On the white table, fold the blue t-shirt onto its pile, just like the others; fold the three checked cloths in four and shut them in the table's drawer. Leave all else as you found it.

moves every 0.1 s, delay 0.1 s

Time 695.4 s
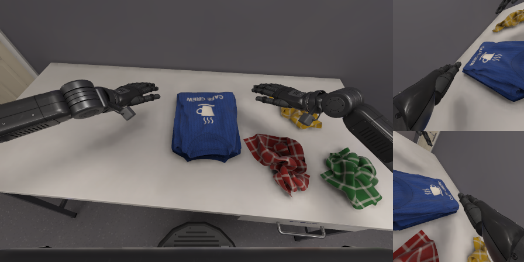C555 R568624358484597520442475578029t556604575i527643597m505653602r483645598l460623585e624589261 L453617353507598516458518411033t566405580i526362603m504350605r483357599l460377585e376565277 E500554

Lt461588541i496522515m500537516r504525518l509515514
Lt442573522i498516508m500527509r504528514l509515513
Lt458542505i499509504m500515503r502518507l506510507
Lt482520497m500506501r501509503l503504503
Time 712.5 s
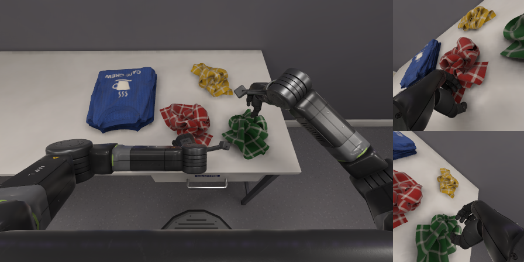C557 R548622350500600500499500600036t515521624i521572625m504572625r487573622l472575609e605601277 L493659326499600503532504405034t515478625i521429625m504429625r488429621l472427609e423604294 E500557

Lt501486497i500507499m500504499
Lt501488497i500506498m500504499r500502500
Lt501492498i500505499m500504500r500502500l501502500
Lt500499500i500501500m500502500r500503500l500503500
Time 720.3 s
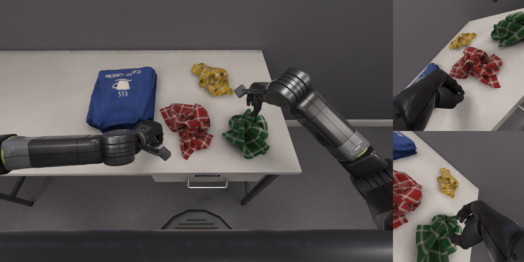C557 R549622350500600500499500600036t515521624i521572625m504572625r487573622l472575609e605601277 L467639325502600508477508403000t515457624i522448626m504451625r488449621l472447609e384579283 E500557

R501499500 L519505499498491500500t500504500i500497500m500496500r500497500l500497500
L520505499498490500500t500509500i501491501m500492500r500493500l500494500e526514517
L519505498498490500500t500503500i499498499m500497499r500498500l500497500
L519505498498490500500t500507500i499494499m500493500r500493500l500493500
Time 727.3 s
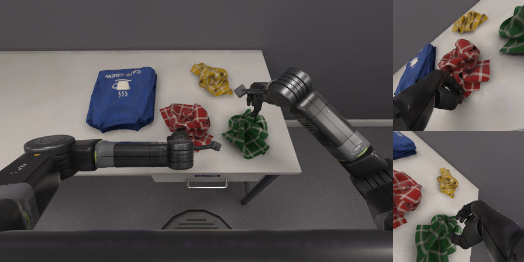C557 R549622350500600500499500600036t515521624i521572625m504572625r487573622l472575609e605601277 L489656326501600501518500402000t516455622i521446625m504446625r488449621l472447609e415600294 E500557

L499490499
L499490499
L499492499
hold
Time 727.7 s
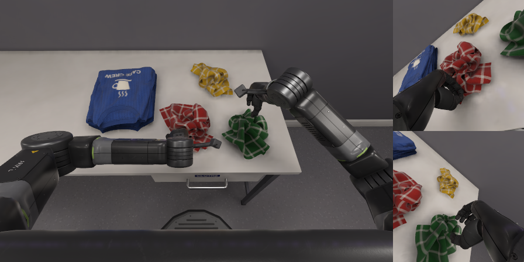C557 R549622350500600500499500600036t515521624i521572625m504572625r487573622l472575609e605601277 L489652326501600501518500402000t515455622i521446625m504446625r488450621l472448609e414598295 E500557

hold
hold
L491494499501504500500
L483490498501508500500
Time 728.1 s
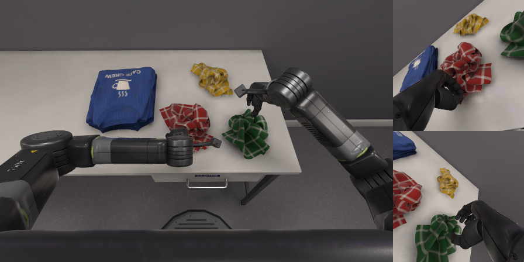C557 R549622350500600500499500600036t515521624i521572625m504572625r487573622l472575609e605601277 L489652326500600500518500402000t515455622i521446625m504446625r488450621l472448609e414597295 E500557

L477488498502511500500
L477489497502512500500
L477491497502513500500
L477492498502515500500e467478488
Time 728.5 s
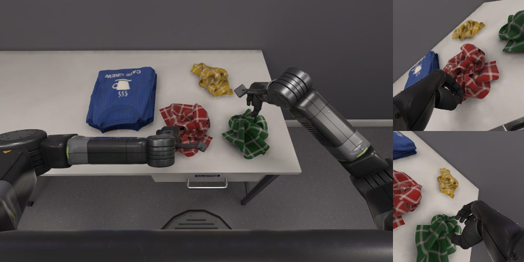C557 R549622350500600500499500600036t515521624i521572625m504572625r487573622l472575609e605601277 L480647326501600503502503400000t515455622i521446625m504446625r488450621l472448609e403592293 E500557

L477493498502516500500e466476486
L477494498502517500500e466476483
L477495498502518500500
L478495498502517499500
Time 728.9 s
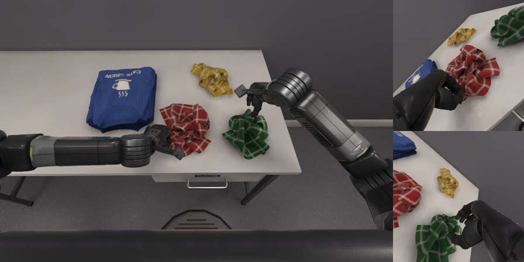C557 R549622350500600500499500600036t515521624i521572625m504572625r487573622l472575609e605601277 L471645326501600506479506402000t515455622i521446625m504446624r488450621l472448609e390584287 E500557

L486496498501511499500
hold
hold
hold
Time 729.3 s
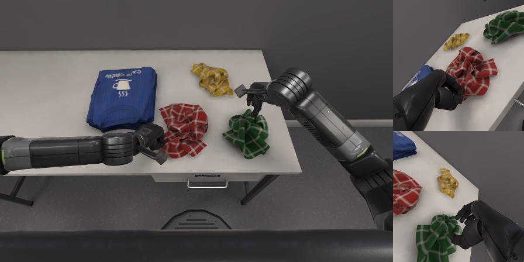C557 R549622350500600500499500600036t515521624i521572625m504572625r487573622l472575609e606601277 L467644325503600507466507406000t515455622i521446625m504446624r488450621l472448609e382578281 E500557

hold
R493502496500492500500
R486504493500485500500
R482506491500481500500
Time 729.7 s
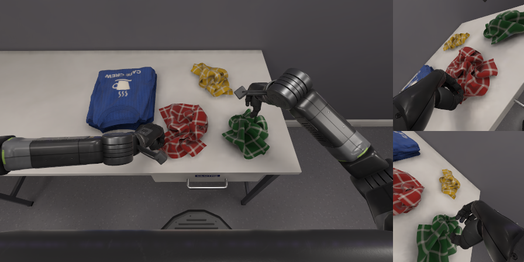C557 R547622349500600500493500600036t515521624i521572625m504572625r487573622l472575609e606601277 L466644325503600507467507406000t515455622i521446625m504446624r488450621l472448609e382578281 E500557

R482505491500481500500
R483506491500481500500
R483505492501481501500
R483506492501481501500
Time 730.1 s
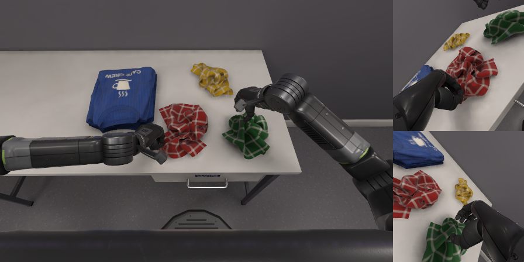C557 R540625346500600500466500594036t515521624i521572625m504572625r487573622l472575609e606601276 L466644325503600507467507406000t515455622i521446625m504446624r488450621l472448609e382578281 E500557

R483506491500481501500
R483505491500481500500
R483505492500482500500
R482505492500481500500
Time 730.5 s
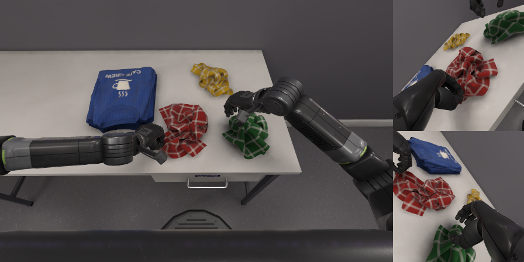C557 R532628343500600501442499582036t515521624i521572625m504572625r487573622l472575609e607600276 L466644325503600507467507406000t515455622i521446625m504446624r488450621l472448609e382578281 E500557

R483505492500481501500
R483505491500481501500
R483506491500481501500
R483505492501482500500
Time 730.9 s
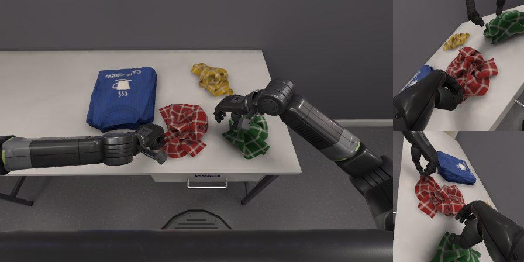C557 R525630340499600500423499564036t515521624i521572625m504572625r487573622l472575609e605600278 L467644325503600507467507406000t515455622i521446625m504446624r488450621l472448609e382578281 E500557

R483505492501482500500
R482505491500481500500
R483506492500481501500
R483508493500481501500
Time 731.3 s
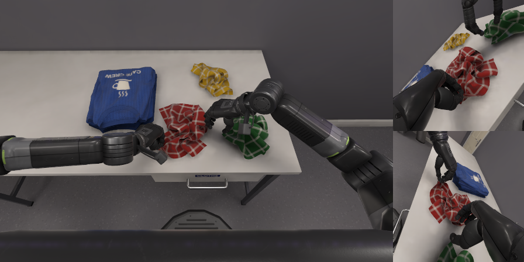C557 R518633337499600501409499541036t515521624i521572625m504572625r487573622l472575609e602600282 L467644325503600507467507406000t515455622i521446625m504446624r488450621l472448609e382578281 E500557

R484511492500481500500
R484515493500482500500
R484518494500482501500
R484521494500481501500
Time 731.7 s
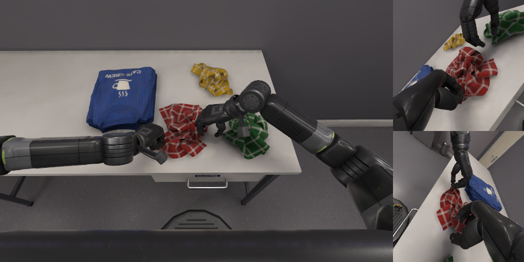C557 R511638334498600500401498516036t515522624i521572625m504572625r487573622l472575609e597601285 L467644325503600507467507406000t515455622i521446625m504446624r488450621l472448609e382578281 E500557

R485522494500481501500
R485522494500481500500
R486521495500482500500
R491512497500489500500
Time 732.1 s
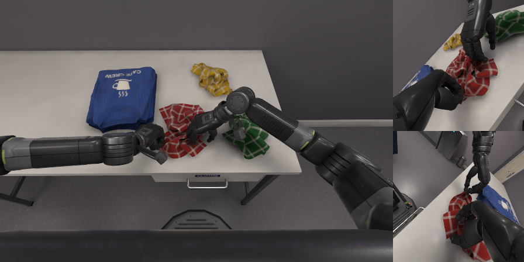C557 R505648332498600500401498489036t515522624i521572625m504572625r487573622l472575609e590603288 L467644325503600507467507406000t515455622i521446625m504446624r488450621l472448609e382578281 E500557

R497504498
hold
hold
hold
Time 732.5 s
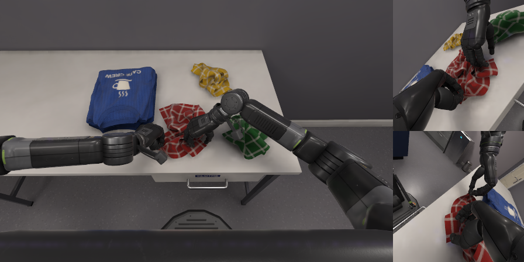C557 R503650331498600499402498482036t515522624i521572625m504572625r487573622l472575609e586604290 L467644325503600507467507406000t515455622i521446625m504446624r488450621l472448609e382578281 E500557

hold
R501499500
R502500500
hold
hold
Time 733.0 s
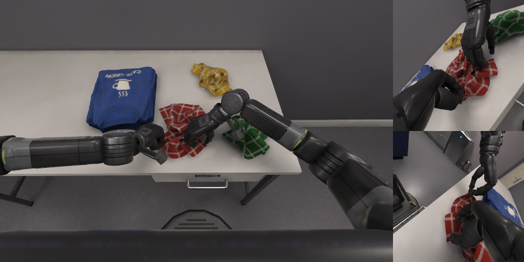C557 R504650332498600499402498482036t515522624i521572625m504572625r487573622l472575609e586604290 L467644325503600507467507406000t515455622i521446625m504446624r488450621l472448609e382578281 E500557

hold
R500506500500497500500
R499513501500495500500
R498515501500495500500
R498513500500496500500
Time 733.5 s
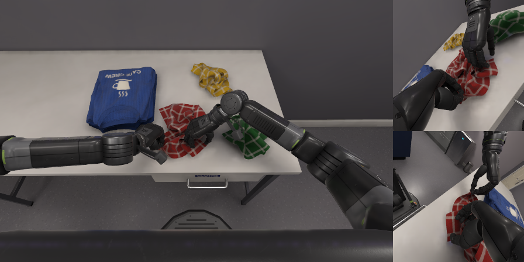C557 R503653332498600499402498479036t515522624i521572625m504572625r487573622l472575609e585604290 L467644325503600507467507406000t515455622i521446625m504446624r488450621l472448609e382578281 E500557

R499511499
R500509499
R500507499
R500506499
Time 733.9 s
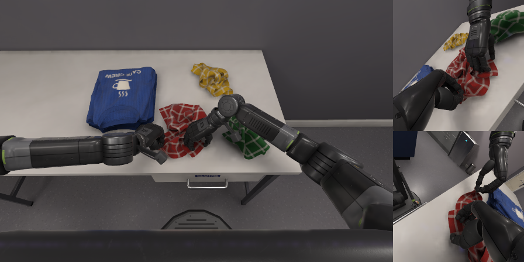C557 R503658332498600499403498475036t515522624i521572625m504572625r487573622l472575609e583605290 L467644325503600507467507406000t515455622i521446625m504446624r488450621l472448609e382578281 E500557

R501504499
hold
hold
hold
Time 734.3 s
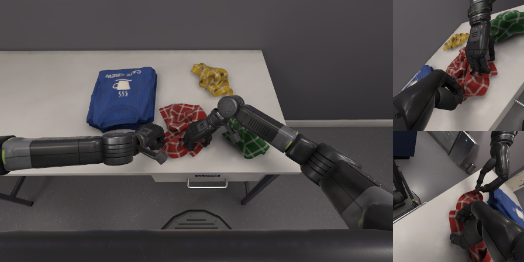C557 R503659333498600499403498476036t515521624i521572625m504572625r487573622l472575609e582606290 L467644326503600507467507406000t515455622i521446625m504446624r488450621l472448609e382578281 E500557

Rt500503500i500499500r500495500l500495500
Rt500508499i500496500m500498500l500494500
Rt501514497i500493499m500497499r500495500
R501503499t501514497i500493499m500496499r500497500l501497500
Rt501510498i500494499m500496500r500497500l501497500
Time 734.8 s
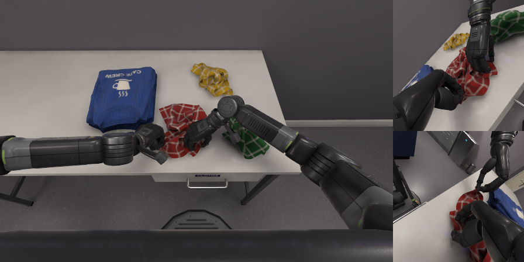C557 R503659332498600499403498475022t516531622i521568625m504569624r487567622l472569609e582606290 L467644325503600507467507406000t515455622i521446625m504446624r488450621l472448609e382578281 E500557

Ri500495499m500497500r500497500l500497500
R501502499501500499500t500503499i500495499m500497500r500497500l500497500
Rt500503500i500496500m500497500r500497500l500497500
Rt500503500i500497500
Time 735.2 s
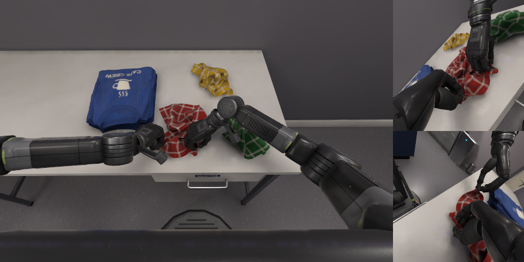C557 R502659332498600500403498475010t516539621i521562624m504565624r487564622l472566609e582606290 L467644325503600507467507406000t515455622i521446625m504446624r488450621l472448609e382578281 E500557

R502501500t500503500i500497500m500498500r500497500l500497500
Rt500503499i500497500m500497500r500497500l500497500
R502501500500500499500t500503499i500497500r500497500l500497500
Rt500503499m500498500r500497500l500498500
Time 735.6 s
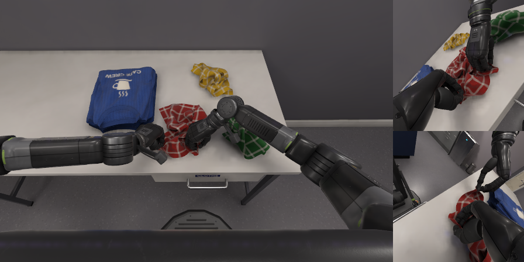C557 R503659332498600500403498475003t516542621i521559624m504561624r487560622l472562609e582606290 L467644325503600507467507406000t515455622i521446625m504446624r488450621l472448609e382578281 E500557

Ri500497500m500498500l500498500
Rt500503499i500497499r500498500
Rm500498500r500498500l500498500
R502501499500500499500t500504499i500497499
hold
Rr500499500
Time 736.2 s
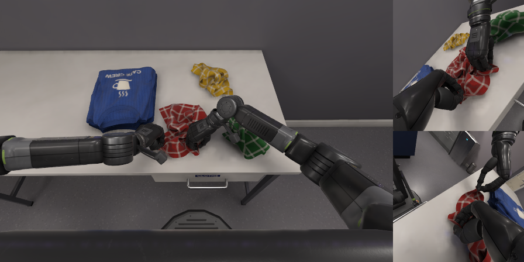C557 R503659333499600500403499475001t516542621i521558624m504559624r487557622l472559609e582606290 L467644325503600507467507406000t515455622i521446625m504446624r488450621l472448609e382578281 E500557

R501501499t500504499i500496499m500498500l500499500
Rr500498500
R501501499500500499500t500505499
hold
Ri499496499l500499500
Rt500506498i499495499m500498499r500499499
hold
Rr500499500l500499500
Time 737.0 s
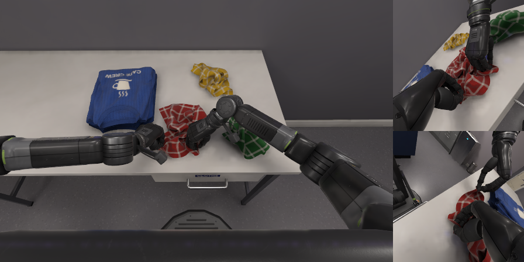C557 R502659333500600500403499475000t516542622i520557625m504558624r487555621l472557609e582606290 L467644325503600507467507406000t515455622i521446625m504446624r488450621l472448609e382578281 E500557

Rm500497499r500499500
hold
hold
Ri500495498
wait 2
R502496499t501507498
R503491499
R504487499
R504486498i500494498r500499500
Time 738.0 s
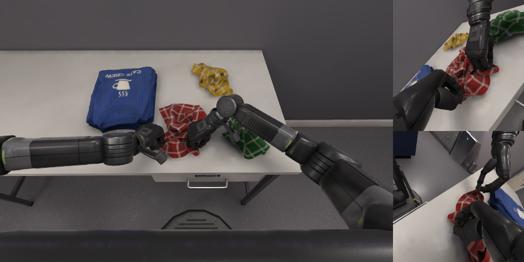C557 R503658332500600499403500475000t516543622i521558625m504558624r487554621l472556609e583605290 L467644325503600507467507406000t515455622i521446625m504446624r488450621l472448609e382578281 E500557

R504486498501502500500e509494501
R505486497500505500500
R507487497500507501500
R508489496500509502500
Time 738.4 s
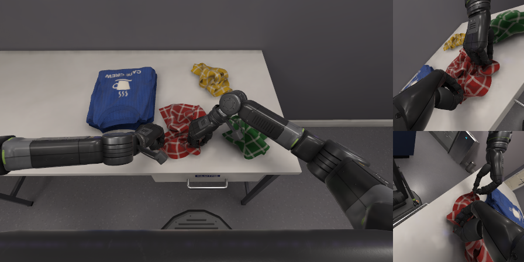C557 R504652332500600500402500478000t516543622i521558625m504558625r487554622l472556609e586603291 L467644325503600507467507406000t515455622i521446625m504447624r488450621l472448609e382578281 E500557

R508489496500510502500
R508489495500509502500
R508489495500509501500l500499500
R508490496500509501500
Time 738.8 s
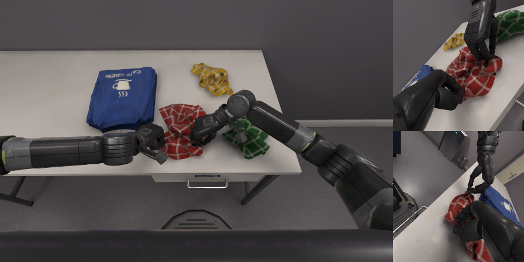C557 R507648331498600500400498491000t516543622i521558625m504558625r487553621l472556609e591603287 L467644325503600507467507406000t515455622i521446625m504447624r488450621l472448609e382578281 E500557

R505493497500506501500
hold
hold
hold
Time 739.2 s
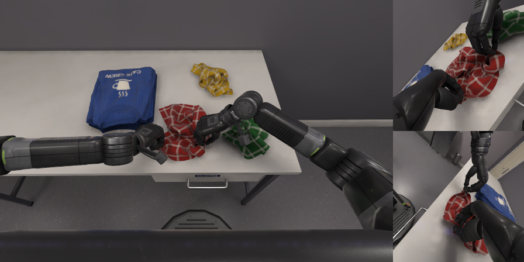C557 R509646330497600500400497499000t516543622i521558625m504558625r487553621l472555609e595603285 L467644325503600507467507406000t515455622i521446625m504447624r488450621l472448609e382578281 E500557

R501497500500501500500 L500497500
R505485502502506500500 L500485504502502501500
R509472505504511500500 L500473509503503501500
R511464506506515500500 L501465512503504502500
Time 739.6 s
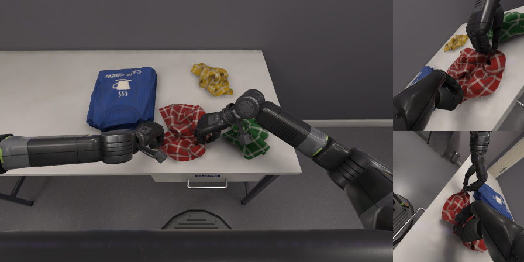C557 R510642330497600502400497504000t516543622i521558625m504558625r487553621l472555609e596603284 L466641327502600508465508407000t515455622i521446625m504447624r488450621l472448609e382577281 E500557

R511462506506516499500 L501464512503504502500e498480507
R511462506506515499500 L501464511503504502500e497479506
R511462506506515500500 L500464511504503501500e497480504
R510463507506514501500 L500463511504503501500
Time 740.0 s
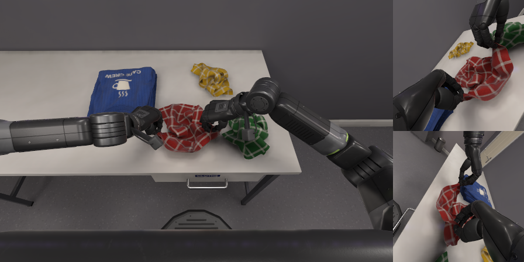C557 R515627334499599511403496525000t516543622i521558625m504558625r487553621l472555609e602599284 L466627332500599512460511409000t515455622i521446625m504447624r488450621l472448609e381569283 E500557

R509463508505513501500 L499463510504502501500
R508461509505511502500 L499462510505502501500t500505502i500501500m500500501r500502500l500502500
R508460509506511502500 L499461510506502500500t500503502i500504500m500502501r500501500
R507461509506511502500 L499461509506502500500t500502502r500499500l501499500
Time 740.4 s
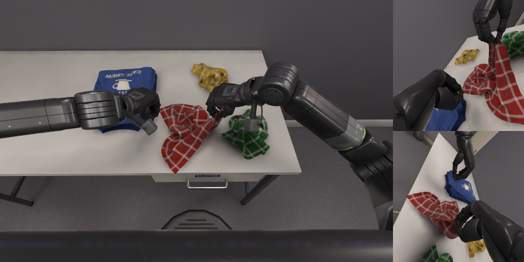C557 R518612337499598519410491542000t516543622i521558625m504558625r487553621l472555609e604595285 L466612337500598519457517411000t515457623i521446625m504447625r488451622l472449609e379562284 E500557

R507459509506511502500 L499459509506502500500t500501501i500502500m500499500
R507460509505511503500 L499459509505501501500t501495498i500504498m500501499e497480501
R507463508505510503500 L499463508505501501500t502489496i500507497m500503499l500499500
R504476505 L500476505t502488496m501504499
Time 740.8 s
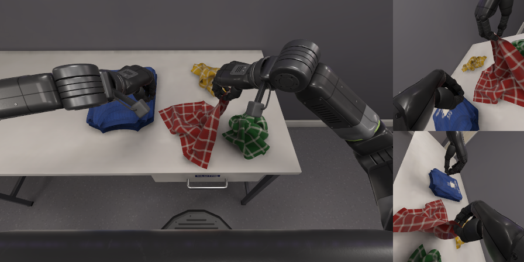C557 R521596342499597526418484555000t516543622i521558625m504558625r487553621l472555609e605590288 L465596341500596527455524414000t515458624i521448625m504449624r488450622l473448609e378555284 E500557

R501490502502502500500 Lt501498499i499502499m500501500
hold
R500499499 L500499499i499503499
hold
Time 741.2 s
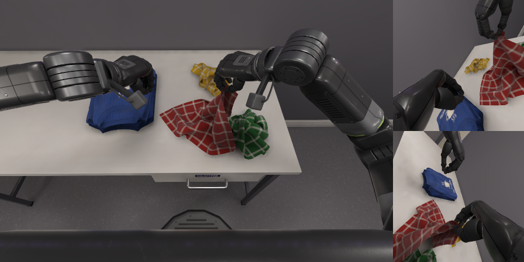C557 R522592343499596529420483557000t515543622i521558625m504558625r487553621l472555609e604588290 L465592342500596528455525415000t515458623i521448625m504450625r488449622l473447609e378553284 E500557

Lt501497500
hold
hold
hold
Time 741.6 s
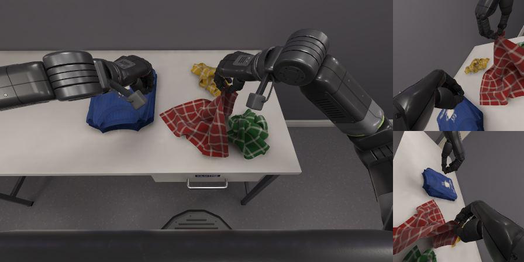C557 R522592343499596529420483557000t515543622i521558625m504558625r487553621l472555609e604588290 L465592342500596528454525415000t515458624i521448625m504450625r488449622l473447609e378553284 E500557

hold
hold
hold
hold
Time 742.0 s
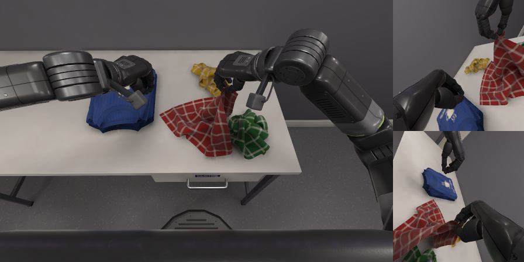C557 R522592343500596529420483557000t515543622i521558625m504558625r487553621l472555609e604588290 L465592342500596528455525415000t515458624i521448625m504450625r488449622l473447609e378553284 E500557

hold
hold
hold
hold
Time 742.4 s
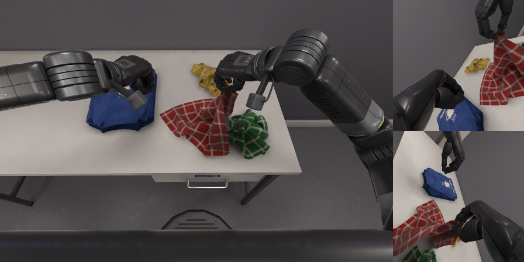C557 R522592343500596529420483557000t515543622i521558625m504558625r487553621l472555609e604588290 L465592342500596528455525415000t515458624i521448625m504450625r488449622l473447609e378553284 E500557

hold
hold
Li500503499
hold
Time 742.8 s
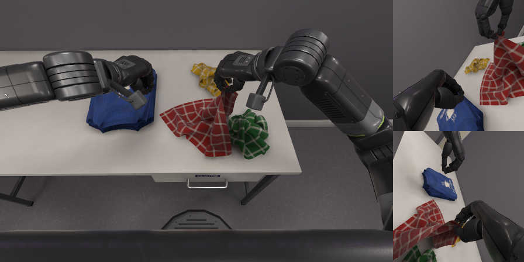C557 R522592343500596529420483557000t515543622i521558625m504558625r487553621l472555609e604588290 L465592342500596528455525415000t515458624i521448625m504450625r488449622l473447609e378553284 E500557

hold
hold
hold
hold
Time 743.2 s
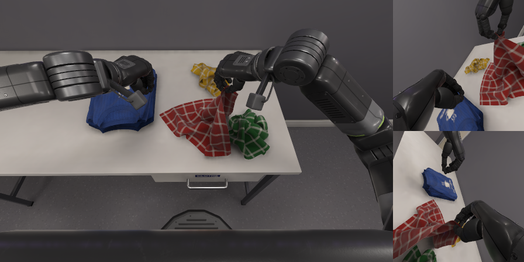C557 R522592343500596529420483557000t515543622i521558625m504558625r487553621l472555609e604588290 L465592342500596528455525415000t515458624i521447625m504450625r488449622l473447609e378553284 E500557

hold
hold
hold
hold
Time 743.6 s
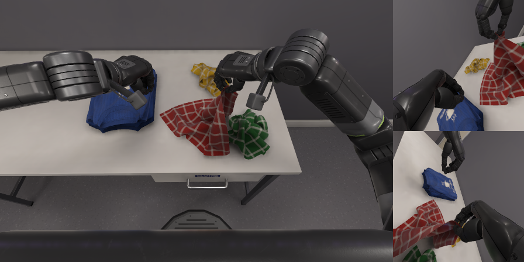C557 R522592343500596529420483557000t515543622i521558625m504558625r487553621l472555609e604588290 L465592342500596528455525415000t515458624i521447625m504450625r488449622l473447609e378553284 E500557

hold
hold
hold
hold
